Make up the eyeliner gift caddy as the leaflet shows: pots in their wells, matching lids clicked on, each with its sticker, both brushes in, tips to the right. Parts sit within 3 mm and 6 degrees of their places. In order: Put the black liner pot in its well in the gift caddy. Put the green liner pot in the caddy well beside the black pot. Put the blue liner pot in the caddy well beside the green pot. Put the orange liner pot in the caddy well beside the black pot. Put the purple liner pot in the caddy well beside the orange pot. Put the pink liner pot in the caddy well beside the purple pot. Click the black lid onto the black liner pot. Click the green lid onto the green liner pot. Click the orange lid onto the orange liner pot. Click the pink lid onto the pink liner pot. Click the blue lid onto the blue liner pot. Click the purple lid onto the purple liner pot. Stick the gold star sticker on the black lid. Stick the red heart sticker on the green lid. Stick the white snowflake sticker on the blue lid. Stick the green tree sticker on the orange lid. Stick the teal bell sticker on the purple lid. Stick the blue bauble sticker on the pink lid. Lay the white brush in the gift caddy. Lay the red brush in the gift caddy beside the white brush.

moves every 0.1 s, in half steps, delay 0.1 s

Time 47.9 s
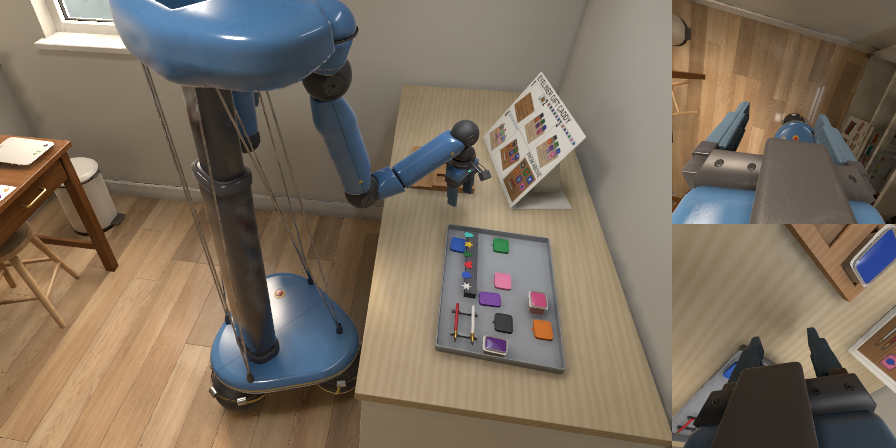C542 R593734534510599504576490565064e516707513 L412721672495596528599508490094e426710590

R499502377498532500500
R499502377498530500500
R499500377498530500500
R499500377498530500500
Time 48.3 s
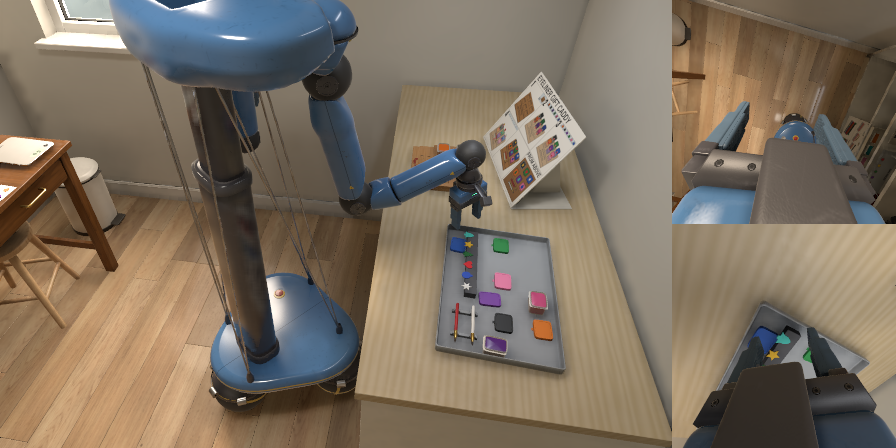C542 R592734507511599501588489545064e512708508 L412721672495596528599508490094e426710590

R499502377498530502500
R499502377497530504500
R499500377497530504500
R499500375499532504500
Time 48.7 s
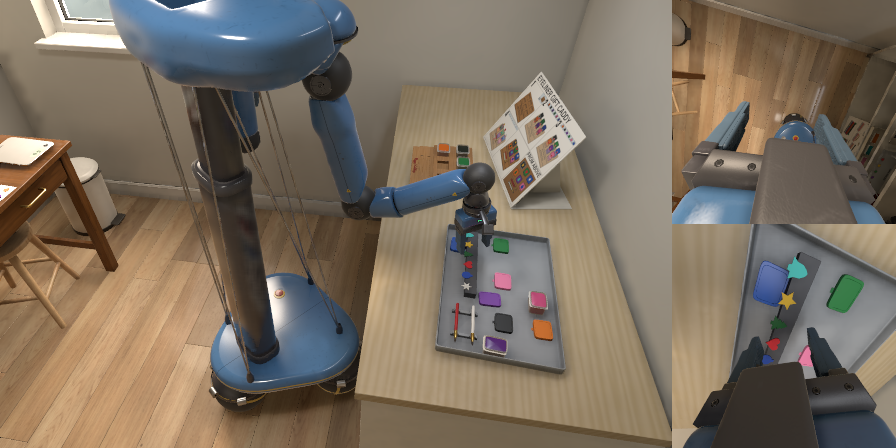C542 R591734481510599498596490524064e515707502 L412721672495596528599508490094e426710590

R499500375501532504500
R499500377501530506500
R499500377502530509500
R499498375504530509500
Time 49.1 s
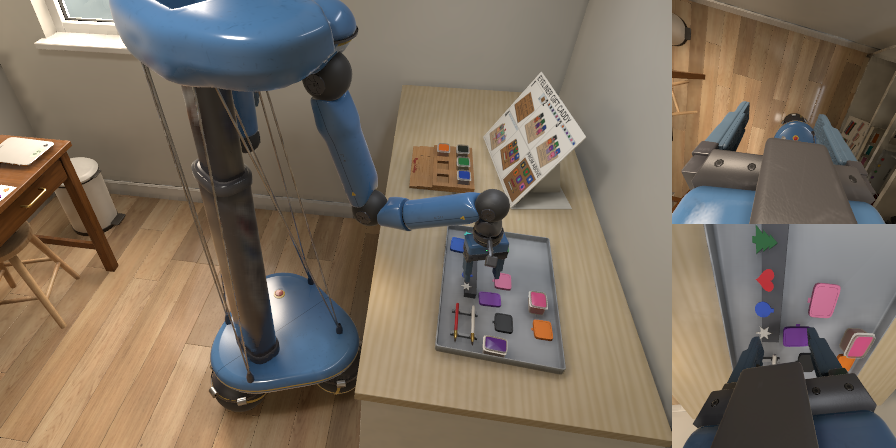C542 R591734458507600498600493504064e522704492 L412721672495596528599508490094e426710590

R499498375504530509500
R498500381503528507500
R499500389500524502500
R499504408498514500500
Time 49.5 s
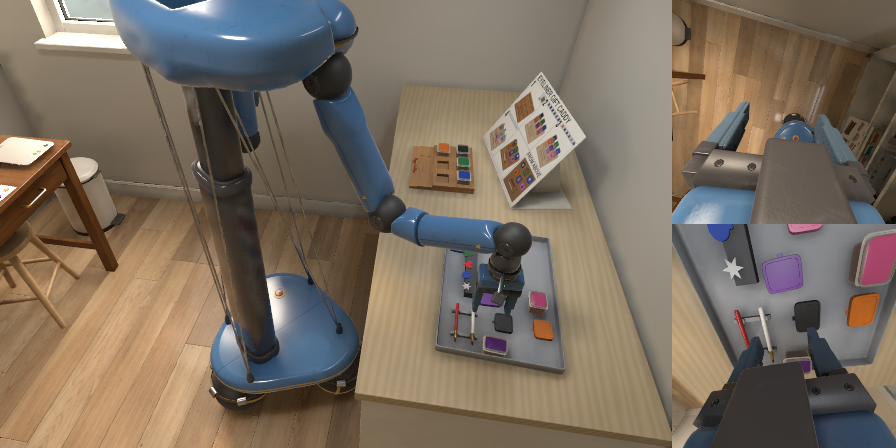C542 R590734428500600501598501479064e531696477 L412721672495596528599508490094e426710590

R499506428
R500510453
R501510476
R500508490
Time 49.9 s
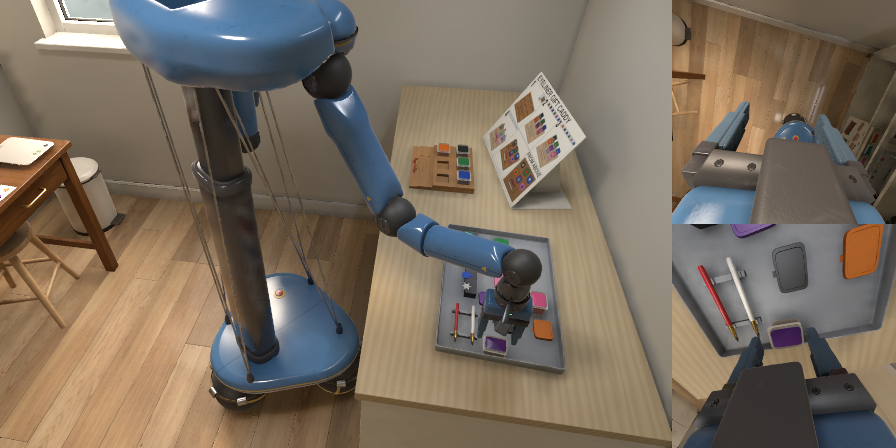C542 R589736412500600501596501473064e534690468 L412721672495596528599508490094e426710590

hold
hold
hold
hold
R502516500500502500500
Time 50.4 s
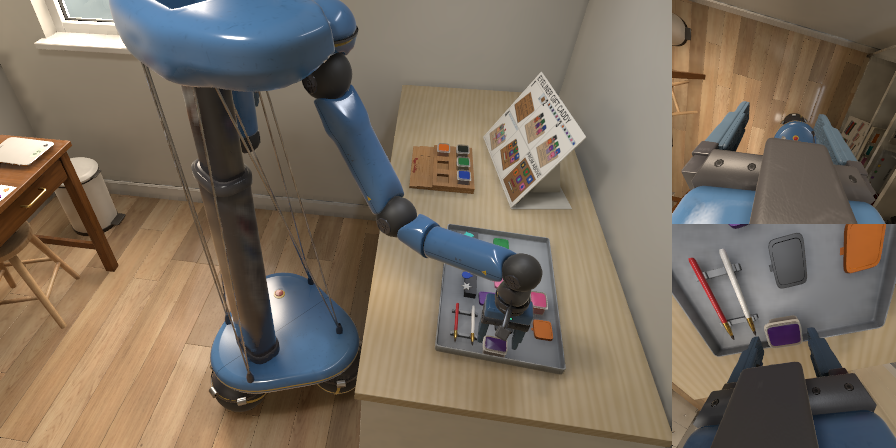C542 R589737411500600500596500473064e534690467 L412721672495596528599508490094e426710590

R500532500
R500528500
R500514500
hold
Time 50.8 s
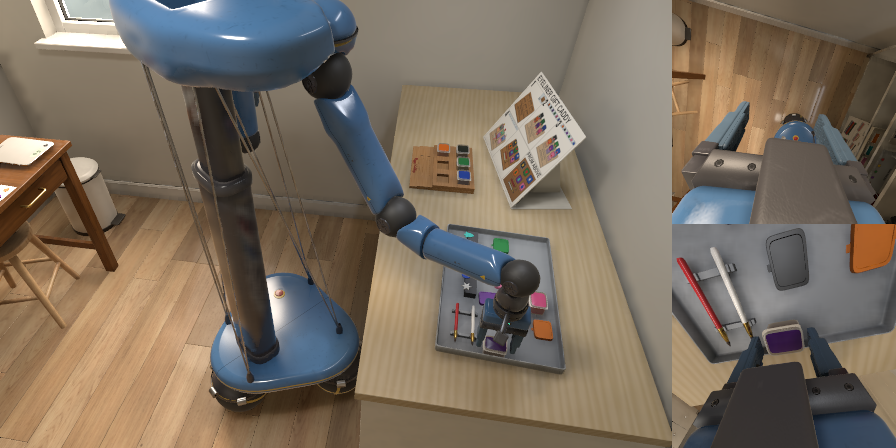C542 R590742411500600500596500472064e534690467 L412721672495596528599508490094e426710590

hold
R500500500500500500481
hold
hold
hold
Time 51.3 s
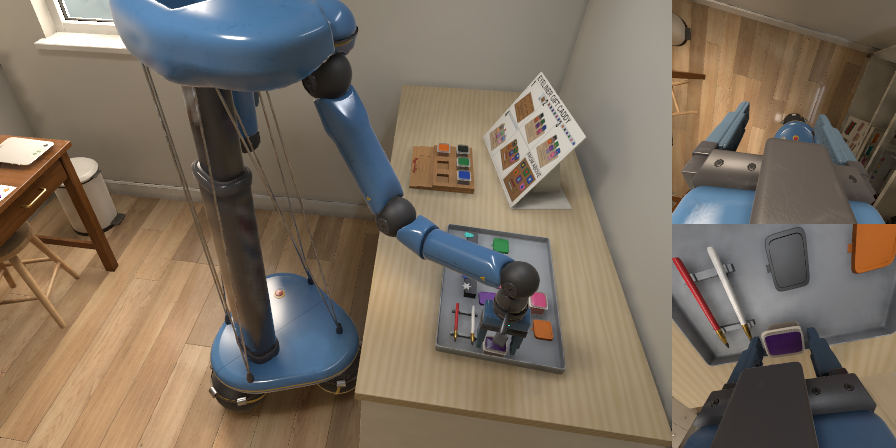C542 R590743411500600500596500472064e534690467 L412721672495596528599508490094e426710590

hold
hold
hold
R500498500500500500493
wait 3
R500486500
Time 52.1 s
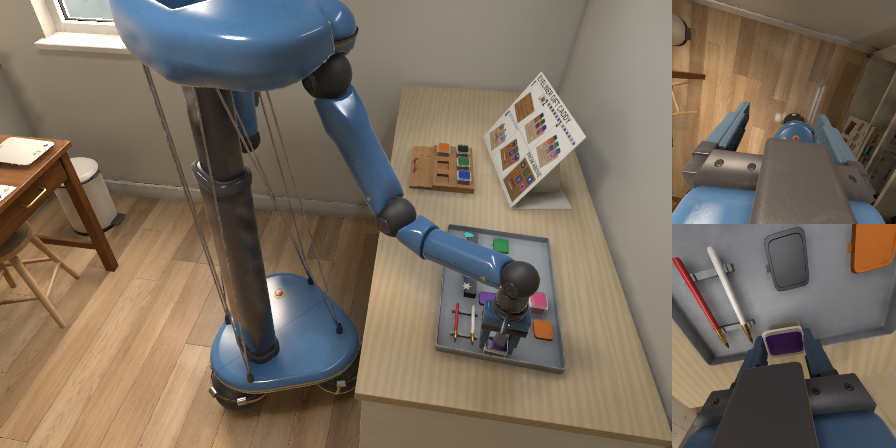C542 R590742411500600500596500472051e534690467 L412721672495596528599508490094e426710590

R499470504500502500500
R500448520500506500500
R499436545498510500500
R499450582497518495500
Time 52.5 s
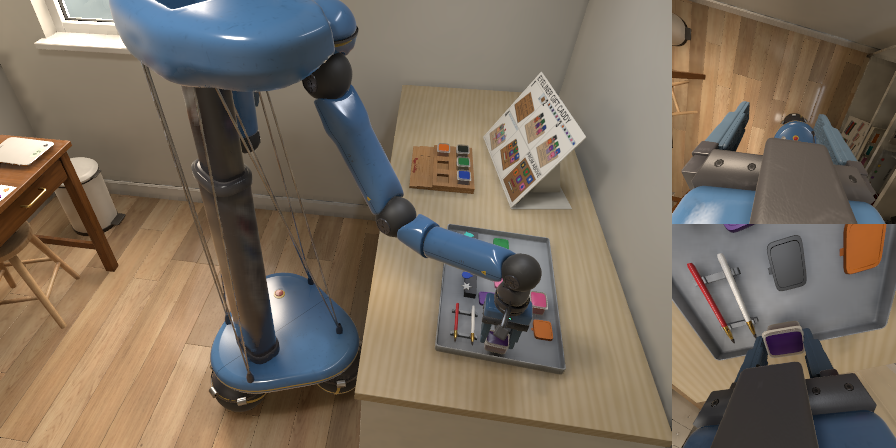C542 R590736412500600500595500470051e534691468 L412721672495596528599508490094e426710590

R499474612494526491500
R500490629495530487500
R499498631497532485500
R500500629501532486500
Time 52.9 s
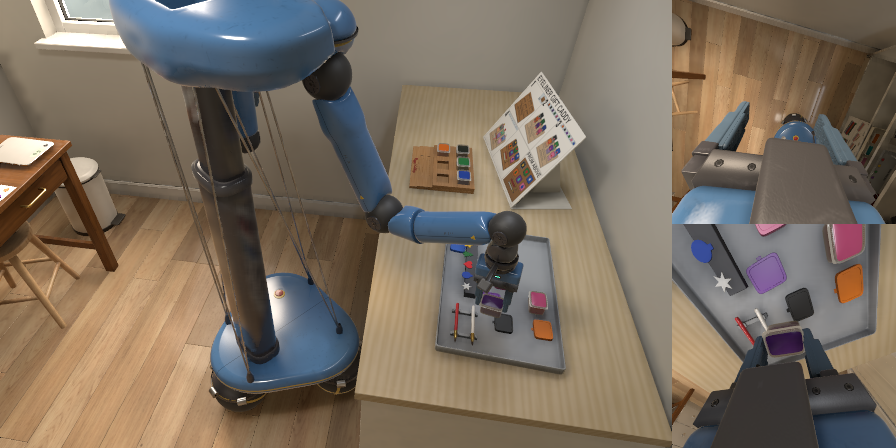C542 R590729434506600495588492454051e527700482 L412721672495596528599508490094e426710590

R502502629502530488500
R501502631506530491500
R500500629508530491500
R499500631510530492500
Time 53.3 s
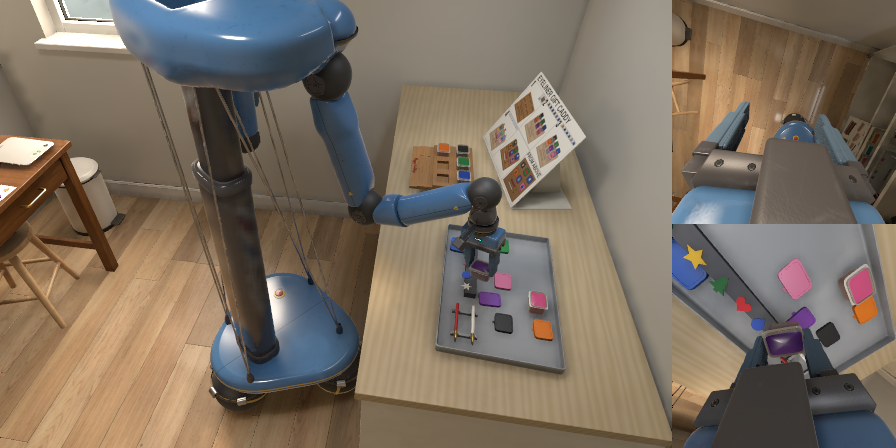C542 R590729462514599493574485435051e517706497 L412721672495596528599508490094e426710590

R499502631512530492500
R501502631513530495500
R501500631515530497500
R502500629515530499500
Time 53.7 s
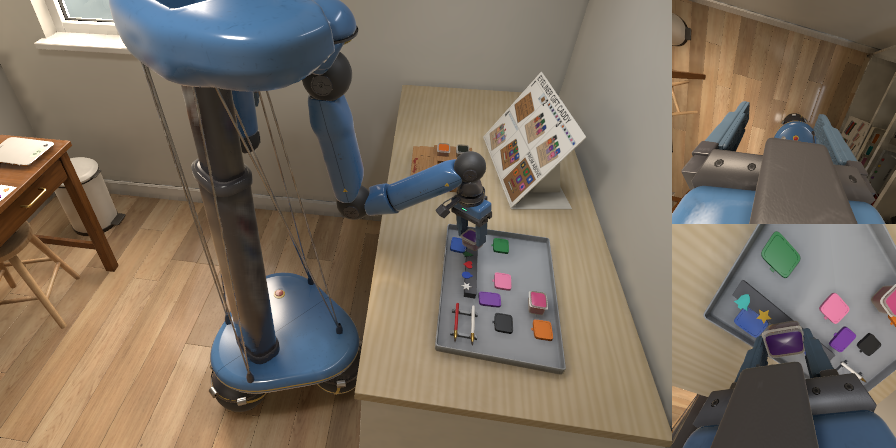C542 R591729491518598496556486419051e510708505 L412721672495596528599508490094e426710590

R500500629514530501500
R499500631514530501500
R501500631514528503500
R501500631513528505500
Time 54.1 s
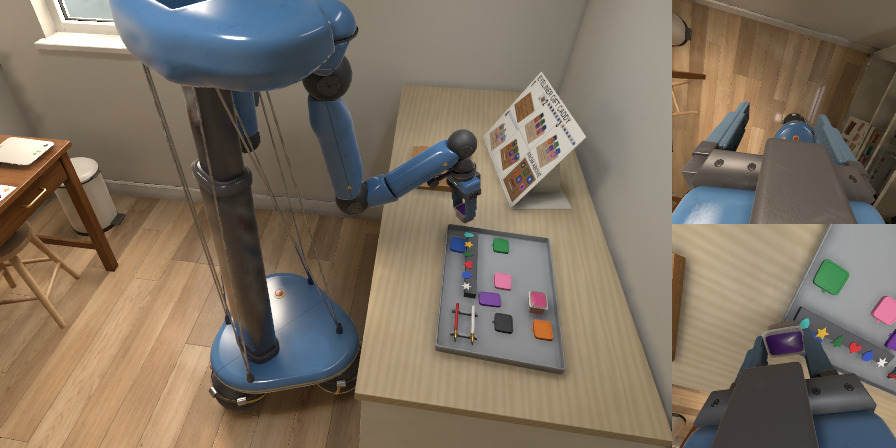C542 R591729519518598501536494407051e510709510 L412721672495596528599508490094e426710590

R499500631513530505500
R499500631511530506500
R501500631510530510500
R501500631508530512500
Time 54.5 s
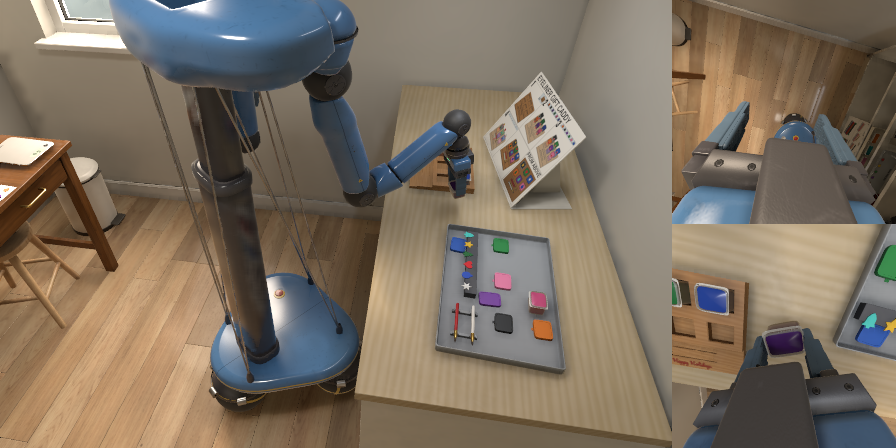C542 R591729547515599505515503401051e517707517 L412721672495596528599508490094e426710590

R500500629504530511500
R500498627500530512500
R501498623497528516500
R501500604495518513500
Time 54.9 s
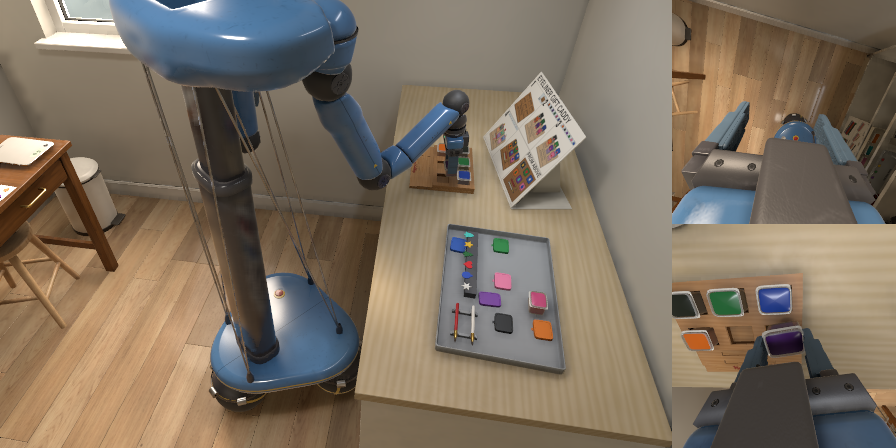C542 R592729575508600504491505400051e527701530 L412721672495596528599508490094e426710590

R499504582494508509500
R499506555497504505500
R499506533
hold
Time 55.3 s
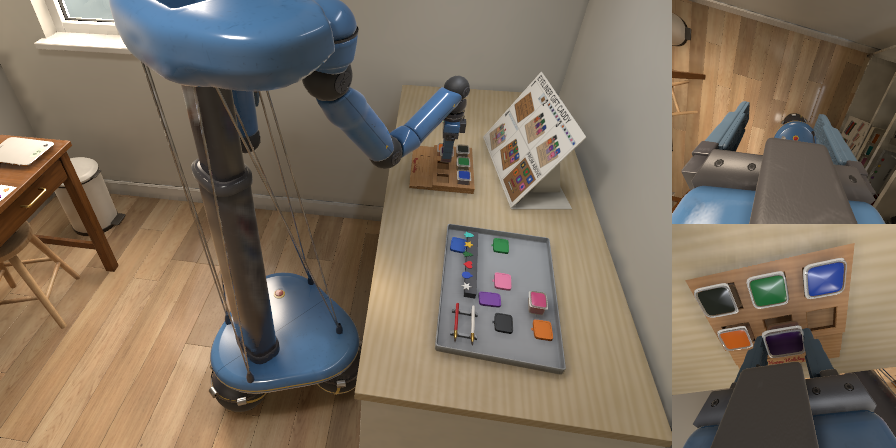C542 R592730593500600500482500402051e534693542 L412722672495596528599508490094e426710590

R499500504
R500500500
hold
R500500500
hold
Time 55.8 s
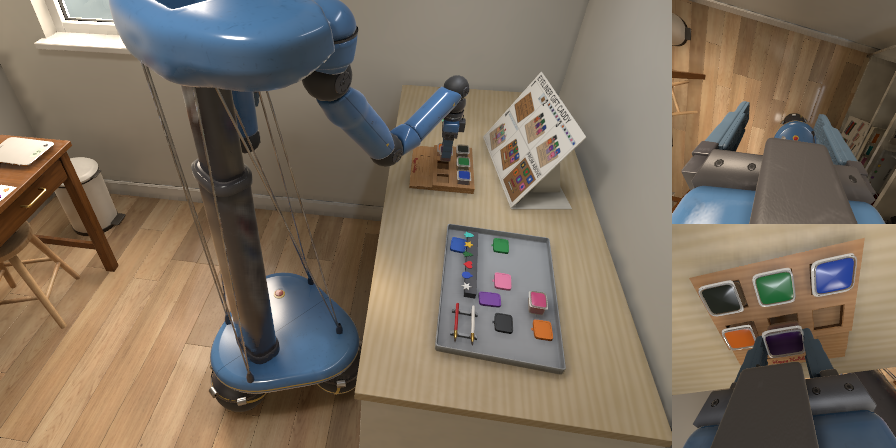C542 R592730595500600500482500402051e535693543 L412721672495596528599508490094e426710590

hold
R498502500
R496506501
R496522501
R498536500
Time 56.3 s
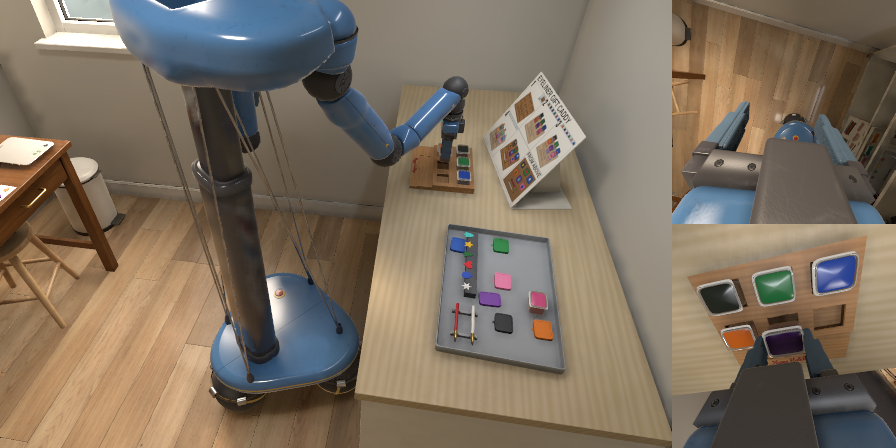C542 R592732595500600500482500402051e534693543 L412721672495596528599508490094e426710590

R500538500
R500530500
R500520500
R500512500500500500510
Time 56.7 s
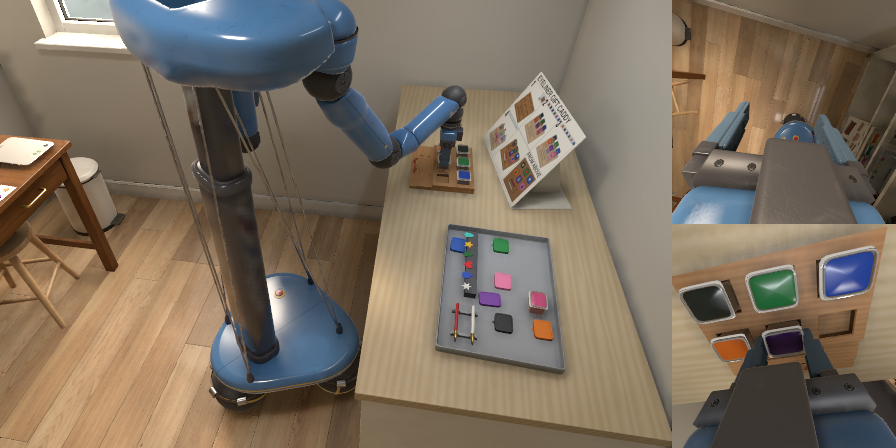C542 R592739595500600500482500402051e533694542 L412721672495596528599508490094e426710590

R500506500
hold
hold
hold
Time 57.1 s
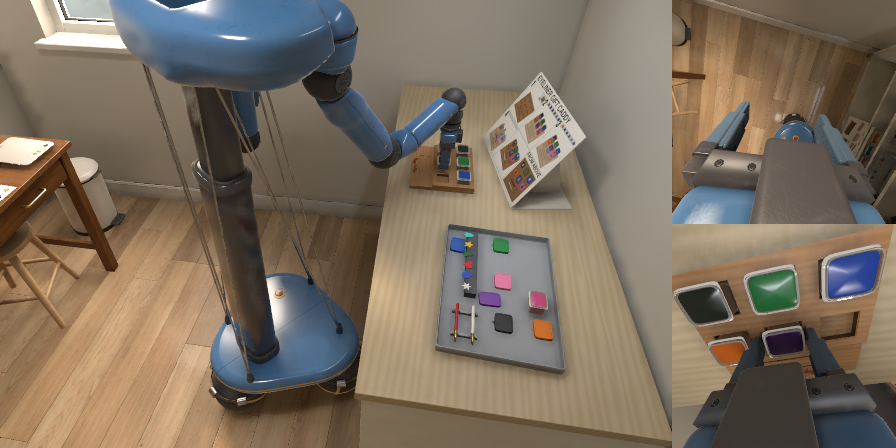C542 R592741595500600500482500402061e533694542 L412721672495596528599508490094e426710590

hold
R498484498
R500470492500500500503
R508468463
R517474428
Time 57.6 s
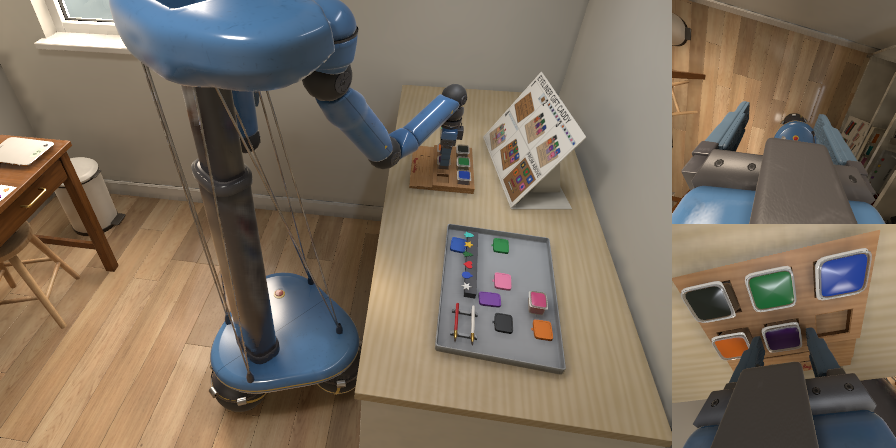C542 R592736594500600500482500402063e533694542 L412721672495596528599508490094e426710590

R523486401500502500500
R526496383
R530500377500502498500
R529500379501502496500
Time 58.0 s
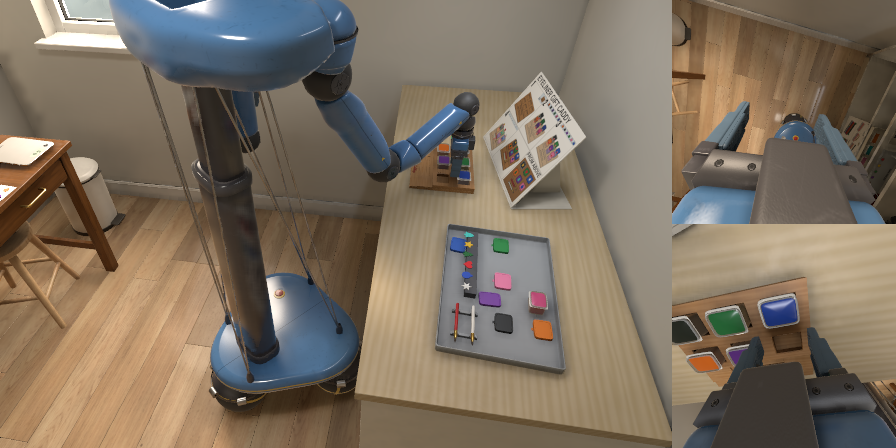C542 R597734571500600501481501402064e532698532 L412721672495596528599508490094e426710590

R527500379501502494500
R527500379499502494500
R527500379
R529500379498502498500
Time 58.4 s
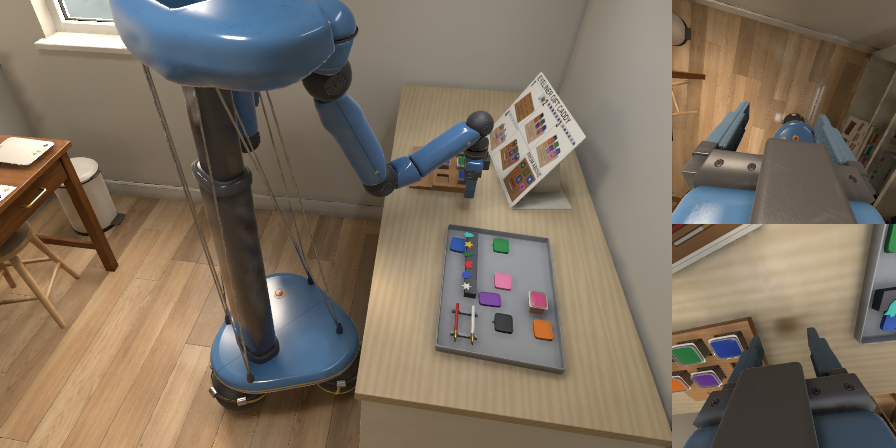C542 R603734544504600502480503402064e529702520 L412721672495596528599508490094e426710590

R529500379
R529500379498502502500
R529498379495502503500
R530498377497502504500
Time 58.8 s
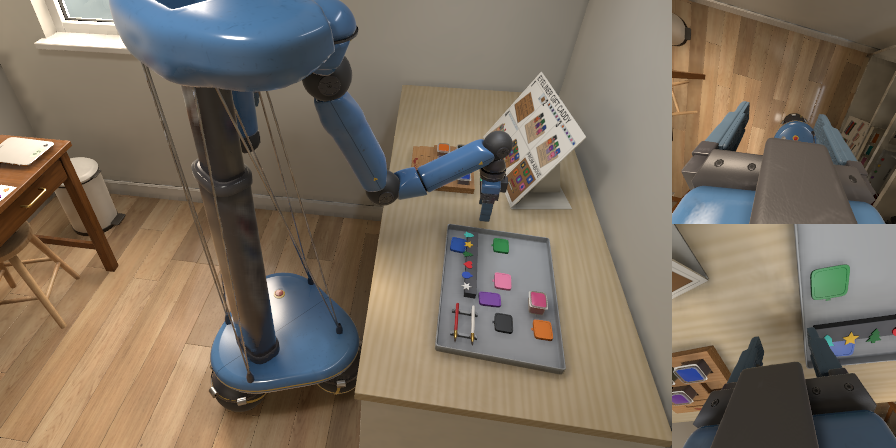C542 R609734517504600501478502402064e531702512 L412721672495596528599508490094e426710590

R528500377499502506500
R527500379
R529500379497502504500
R529498379
